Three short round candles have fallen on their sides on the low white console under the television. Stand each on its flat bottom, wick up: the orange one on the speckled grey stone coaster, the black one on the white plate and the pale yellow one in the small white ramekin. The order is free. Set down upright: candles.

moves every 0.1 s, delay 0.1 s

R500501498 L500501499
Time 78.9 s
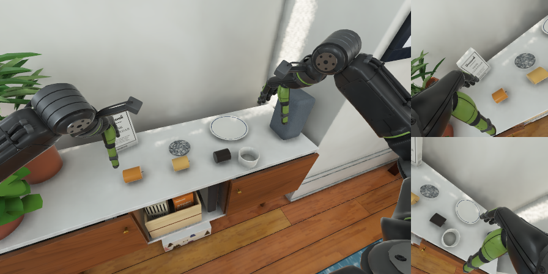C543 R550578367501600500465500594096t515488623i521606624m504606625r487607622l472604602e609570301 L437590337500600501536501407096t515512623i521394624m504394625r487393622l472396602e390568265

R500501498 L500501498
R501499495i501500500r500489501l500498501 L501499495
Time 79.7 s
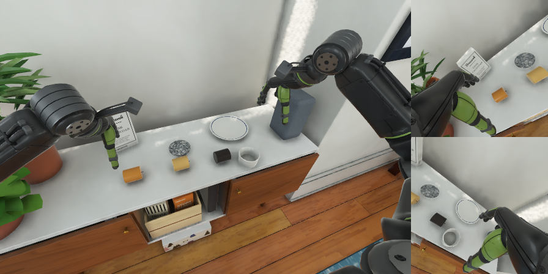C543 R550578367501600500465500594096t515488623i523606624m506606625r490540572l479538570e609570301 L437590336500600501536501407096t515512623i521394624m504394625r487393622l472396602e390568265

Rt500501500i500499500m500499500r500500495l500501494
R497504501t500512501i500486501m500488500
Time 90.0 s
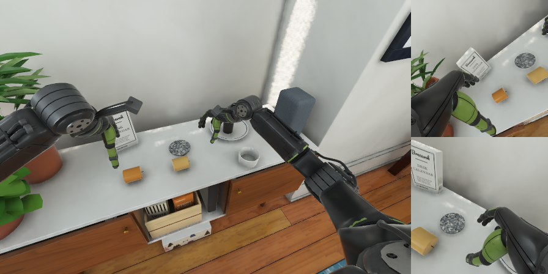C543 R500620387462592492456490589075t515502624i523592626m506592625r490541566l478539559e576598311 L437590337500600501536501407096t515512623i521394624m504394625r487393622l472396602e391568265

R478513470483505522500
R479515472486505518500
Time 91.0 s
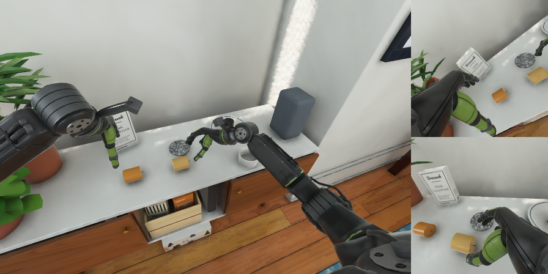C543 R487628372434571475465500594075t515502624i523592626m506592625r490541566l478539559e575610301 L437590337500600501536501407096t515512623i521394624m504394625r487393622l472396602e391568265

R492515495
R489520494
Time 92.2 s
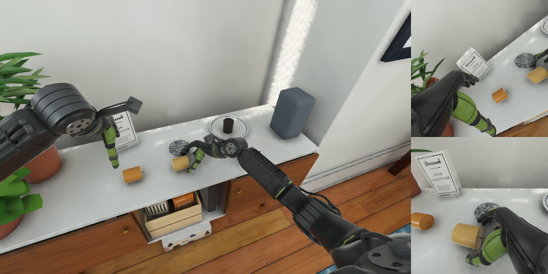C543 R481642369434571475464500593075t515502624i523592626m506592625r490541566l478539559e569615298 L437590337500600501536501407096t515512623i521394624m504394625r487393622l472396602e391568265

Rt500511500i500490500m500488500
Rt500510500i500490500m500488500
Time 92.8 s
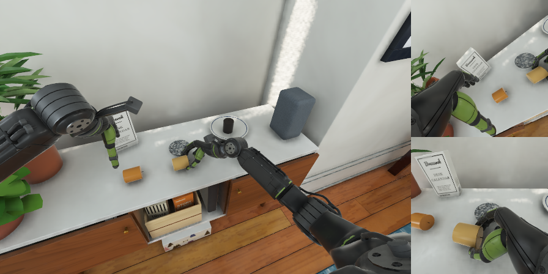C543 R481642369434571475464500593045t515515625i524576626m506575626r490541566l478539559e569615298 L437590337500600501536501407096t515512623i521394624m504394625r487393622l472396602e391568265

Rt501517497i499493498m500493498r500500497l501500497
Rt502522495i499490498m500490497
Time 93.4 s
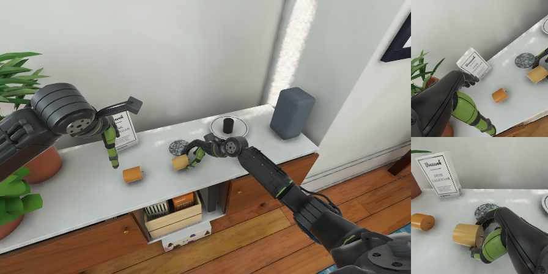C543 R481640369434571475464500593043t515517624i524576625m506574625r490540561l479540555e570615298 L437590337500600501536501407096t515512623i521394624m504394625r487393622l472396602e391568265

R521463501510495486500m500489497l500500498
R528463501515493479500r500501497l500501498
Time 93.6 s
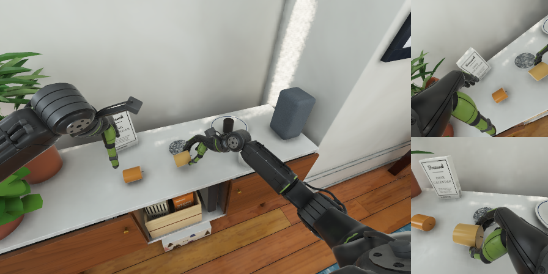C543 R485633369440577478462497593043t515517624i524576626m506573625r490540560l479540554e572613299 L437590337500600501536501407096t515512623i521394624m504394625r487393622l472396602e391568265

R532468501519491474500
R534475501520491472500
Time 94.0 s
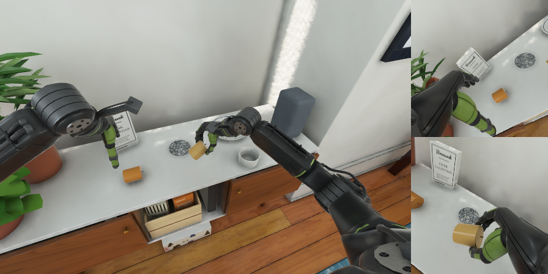C543 R500621371475597497449489585043t515517624i524576626m506573625r490541558l479541552e581602306 L437590337500600501536501407096t515512623i521394624m504394625r487393622l472396602e391568265

R533489500520491472500
R534492500520491472500
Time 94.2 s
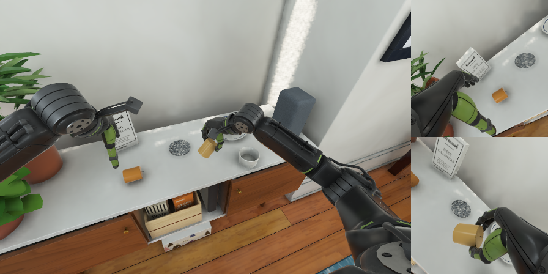C543 R507618372496599512441488580043t515517624i524576626m506573625r490542556l478542551e585597307 L437590337500600501536501407096t515512623i521394624m504394625r487393622l472396602e391568265

R536494500520491471500
R540497500520491471500
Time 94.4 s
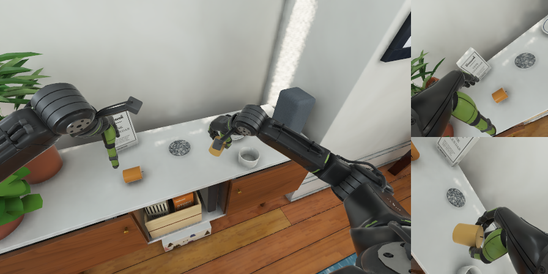C543 R516616373516595527433490574043t515517624i524576626m506573625r490542556l478542551e589594307 L437590337500600501536501407096t515512623i521394624m504394625r487393622l472396602e391568265

R544501501519491473500
R547508502515493479500
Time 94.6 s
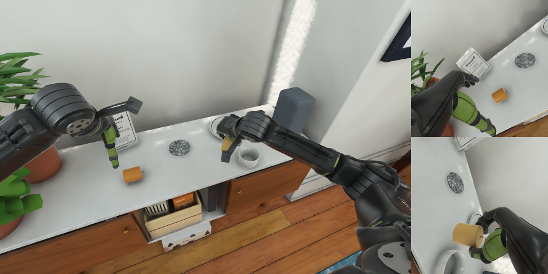C543 R525615374533585542427494568042t515517624i524576626m506573625r490542556l478542551e594590305 L437590337500600501536501407096t515512623i521394624m504394625r487393622l472396602e391568265

R544514502510495485500
R531517501505497492500
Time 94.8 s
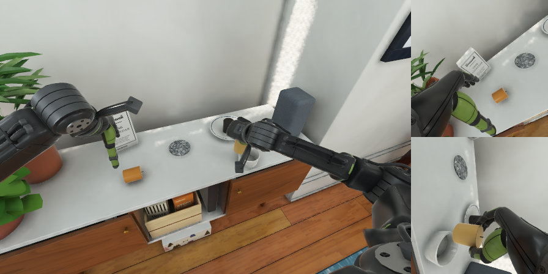C543 R536617375542574552423498564042t515517624i524576626m506573625r490542556l478542551e601587301 L437590337500600501536501407096t515512623i521394624m504394625r487393622l472396602e391568265

R515516500
R505510499
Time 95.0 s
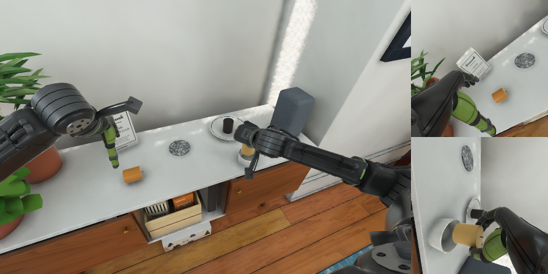C543 R541620376544571555422500562042t515517624i524576626m506573625r490542556l478542551e606585297 L437590337500600501536501407096t515512623i521394624m504394625r487393622l472396602e390568265

R501503499500501500500
hold
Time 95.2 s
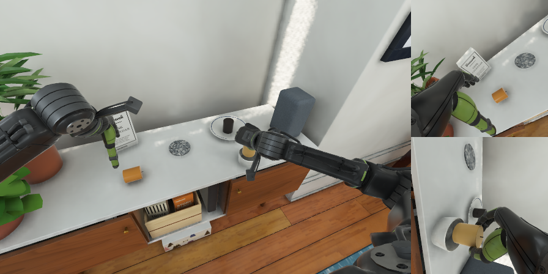C543 R542622376544571555422500563042t515517624i524576626m506573625r490542556l478542551e607585296 L437590337500600501536500407096t515512623i521394624m504394625r487393622l472396602e390568265

hold
R501501499
R502504499
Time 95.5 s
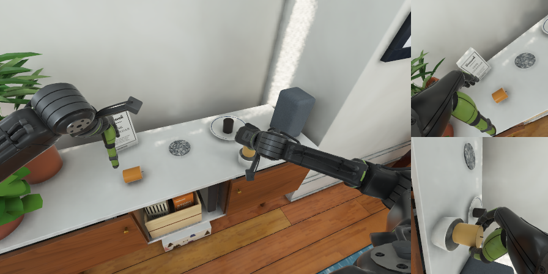C543 R542622376545571555422500563042t515517624i524576626m506573625r490542556l478542551e607585296 L437590337500600501536501407096t515512623i521394624m504394625r487393622l472396602e390568265

R503509499
R502514499
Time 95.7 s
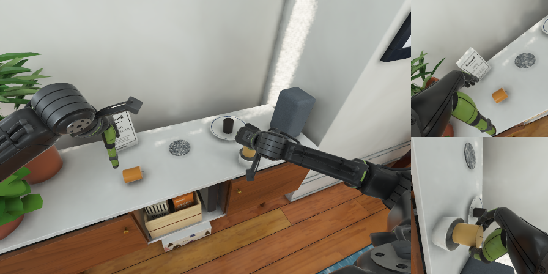C543 R543622376544571555422500563042t515517624i524576626m506573625r490542556l478542551e607585296 L437590337500600501536501407096t515512623i521394624m504394625r487393622l472396602e390568265

R501516499
R500516498
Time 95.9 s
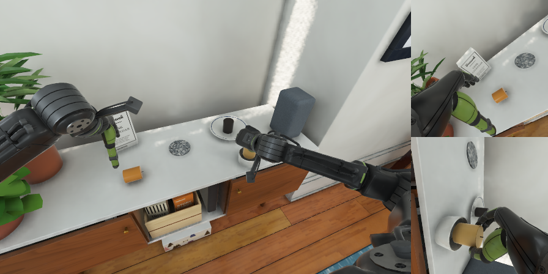C543 R543625376545571555422500563042t515517624i524576626m506573625r490542556l478542551e607586296 L437590337500600501536501407096t515512623i521394624m504394625r487393622l472396602e390568265

R500512498
R500508499
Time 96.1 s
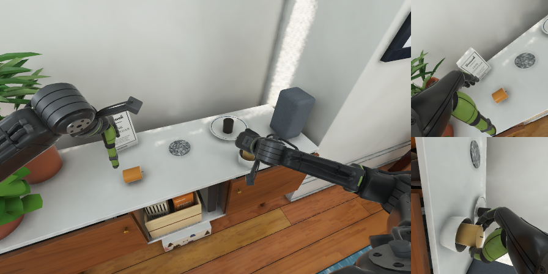C543 R543629376544571555422500563042t515517624i524576626m506573625r490542556l478542551e606587295 L437590337500600501536501407096t515512623i521394624m504394625r487393622l472396602e390568265

hold
hold
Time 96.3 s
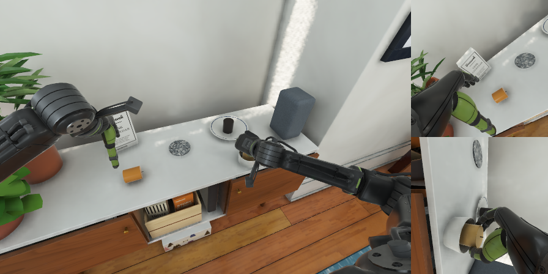C543 R543631376545571555422500563042t515517624i524576626m506573625r490542556l478542551e606588295 L437590337500600501536501407096t515512623i521394624m504394625r487393622l472396602e390568265

hold
R500501499
R500503499
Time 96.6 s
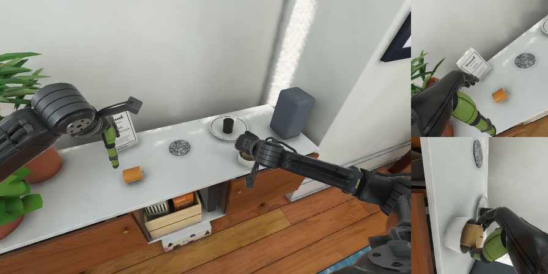C543 R543631376544571555422500563042t515517624i524576626m506573625r490542556l478542551e606588295 L437590337500600501536501407096t515512623i521394624m504394625r487393622l472396602e390568265

R500505498
R500505498
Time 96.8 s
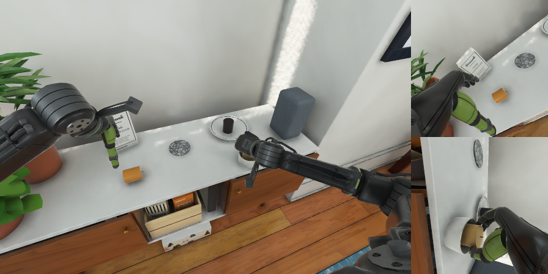C543 R543631376544571555422500563042t515517624i524576626m506573625r490542556l478542551e606588295 L437590337500600501536501407096t515512623i521394624m504394625r487393622l472396602e390568265

R500505499
R500505499
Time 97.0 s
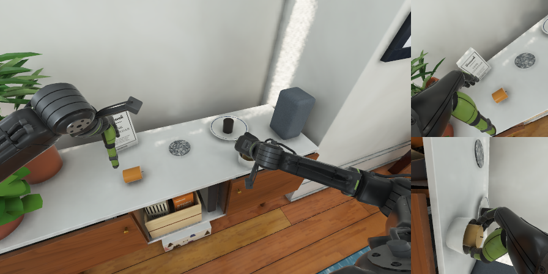C543 R543632376544571555422500563043t515517624i524576626m506573625r490542556l478542551e606589295 L437590337500600501536501407096t515512623i521394624m504394625r487393622l472396602e390568265

R500500499
R500499498t504523496i498488498m500489496r500501500
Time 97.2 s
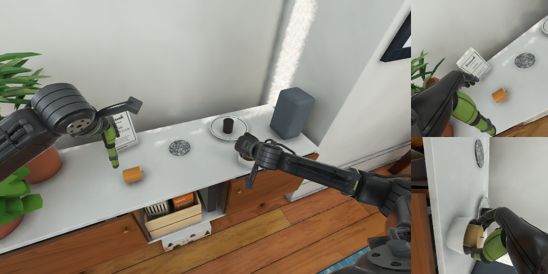C543 R543633376544571555422500563042t514517624i524575625m506573626r490542556l478542551e606589295 L437590337500600501536501407096t515512623i521394624m504394625r487393622l472396602e390568266

hold
hold
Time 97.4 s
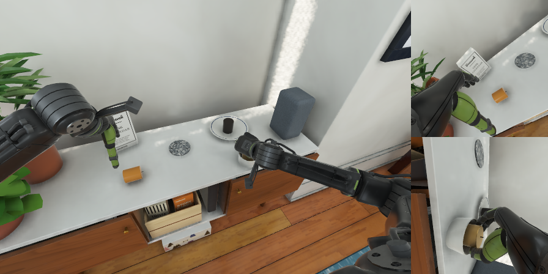C543 R543632376544571555422500563043t515517624i524575625m506573625r490542556l478542551e606589295 L437590337500600501536501407096t515512623i521394624m504394625r487393622l472396602e390568266

hold
hold
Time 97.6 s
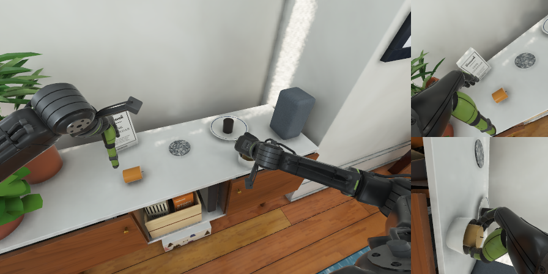C543 R543632376544571555422500563043t515516624i523575625m506573625r490543556l478542551e606589295 L437590337500600501536501407096t515512623i521394624m504394625r487393622l472396602e390568265

Rt502518496i499490498m500491497
R500500499t501507499i500496499m500497499
Rt500499500i500501500m500501500
R500499499t500497500i500503500m500503500
R499492498t500496500i500505500m500505500
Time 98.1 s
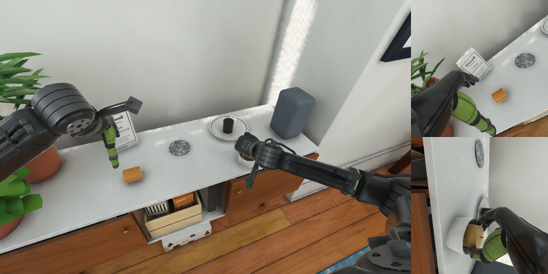C543 R543632376544571555422500563046t515515624i523577625m506574625r490543556l478542551e606589295 L437590337500600501536501407096t515512623i521394624m504394625r487393622l472396602e390568265

R496484496t500486500i500515500m500518500r500498503l500499501
R486476494499501502500m500517500r500498506l501498505
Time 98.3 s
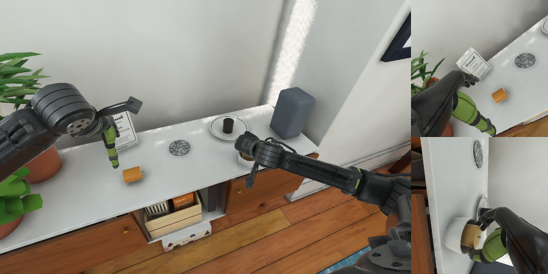C543 R543630376544571555422500563052t515512624i523580625m506578625r490543556l478542551e606588295 L437590337500600501536501407096t515512623i521394624m504394625r487393622l472396602e390568265

R473471492496502505500t500492500m500511500r500498506l500498504
R456474490491503512500i500502500r500500502l501499506
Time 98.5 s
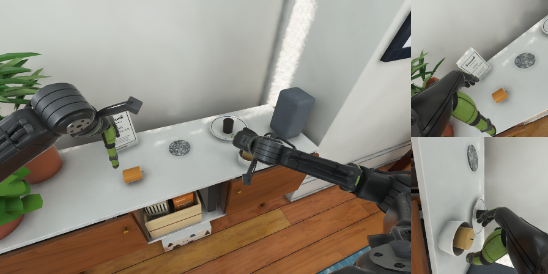C543 R539624374543573553423499564074t515502625i523591626m506591626r490541560l478540554e605588296 L437590337500600501536501407096t515512623i521394624m504394625r487393622l472396602e390568266

R443481490487505519500r500500502
R438489490484508523500r500500502l501500504
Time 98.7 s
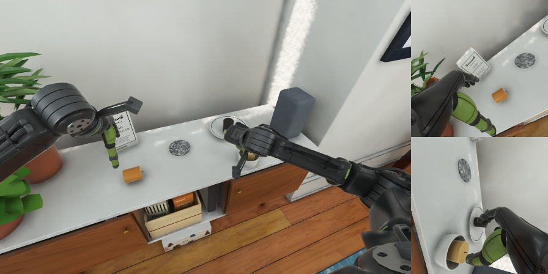C543 R528620372536581546425496566076t515501625i523592626m506592626r490540562l479539557e600590300 L437590337500600501536501407096t515512623i521394624m504394625r487393622l472396602e390568266

R438493491482509525500l500500502
R441496492481508526500r500500502
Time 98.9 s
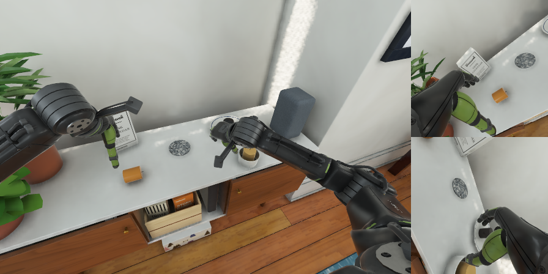C543 R514618370523592533431492572076t515501625i523592626m506592626r490540564l479539559e590595305 L437590337500600501536501407096t515512623i521394624m504394625r487393622l472396602e391568265

R445499492481508527500r500500502
R446502492481509527500
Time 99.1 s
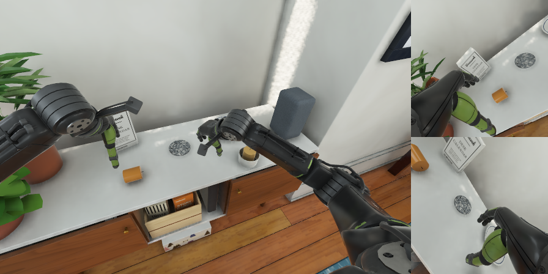C543 R501617368506598518437490577076t515501625i523592626m506592626r490540565l478539559e581599308 L437590337500600501536501407096t515512623i521394624m504394625r487393622l472396602e391568265

R447504493481509527500e462516502
R445506493481509527500
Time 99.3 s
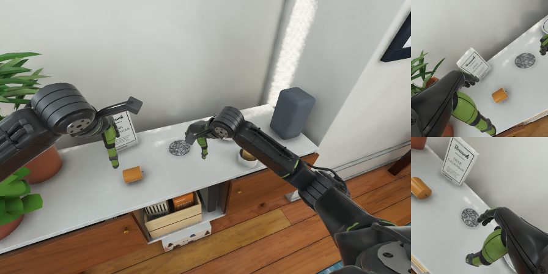C543 R488618365487599504444490582076t515501625i523592626m506592626r490540566l478539559e573603309 L437590337500600501536501407096t515512623i521394624m504394625r487393622l472396602e391568265

R444508492482509527500
R441510491482508526500
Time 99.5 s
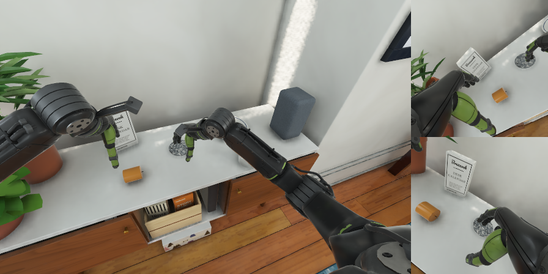C543 R476619364467594491452492587076t515501625i523592626m506592626r490540566l478539559e565606309 L437590337500600501536501407096t515512623i521394624m504394625r487393622l472396602e391568265

R440513490483507524500
R445514491487507519500
